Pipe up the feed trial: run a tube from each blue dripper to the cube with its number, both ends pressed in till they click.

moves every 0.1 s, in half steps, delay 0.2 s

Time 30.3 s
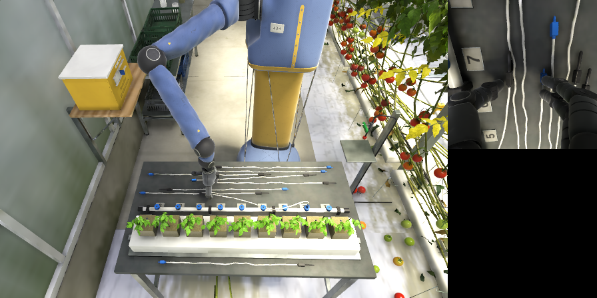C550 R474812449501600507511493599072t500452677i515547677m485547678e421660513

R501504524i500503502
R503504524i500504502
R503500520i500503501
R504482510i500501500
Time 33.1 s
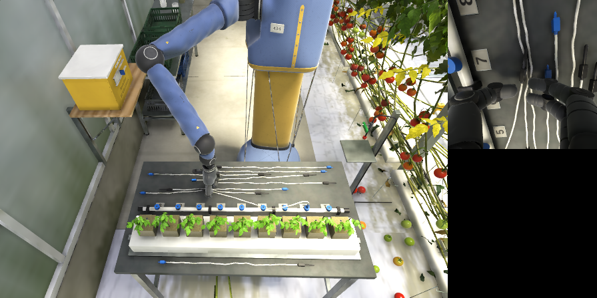C550 R475811446501600500520500598017t500480658i515519660m485519660e418661516

R504514502
R502510500
R499506488
R495500476
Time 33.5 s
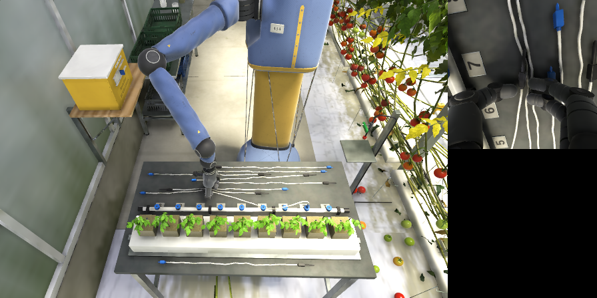C550 R474816446500600500523500597017t500480658i515519660m485519660e420664514

R495500476
R497500484
R500500494
hold
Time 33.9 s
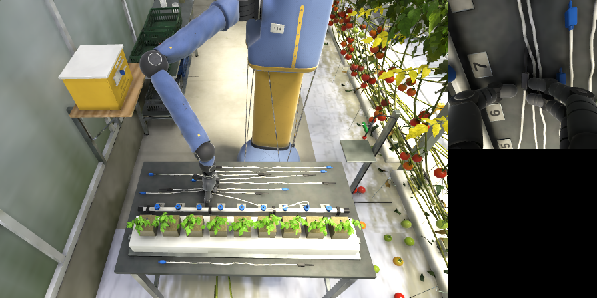C550 R473818442500600500523500597017t500480658i515519660m485519660e422665512

hold
hold
R502496500
hold
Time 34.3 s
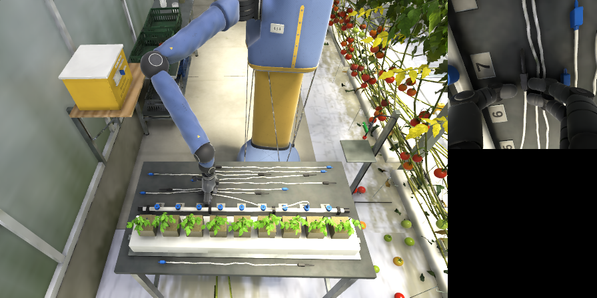C550 R473818441500600500523500597017t500480658i515519660m485519660e422665512

hold
hold
R502502502
R502506502t500504500i500496500m500496500
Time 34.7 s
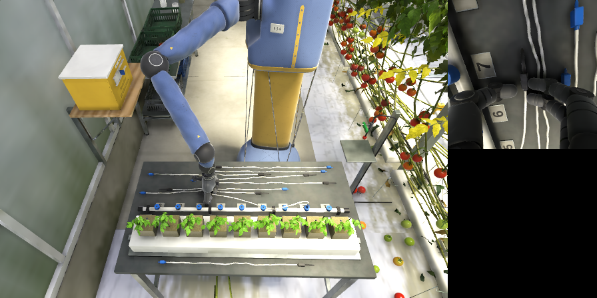C550 R473818441500600500523500597017t500480658i515519660m485519660e422665512

Rt500505500m500495500
hold
Rt500504500i500496500m500495500
Ri500496500m500495500
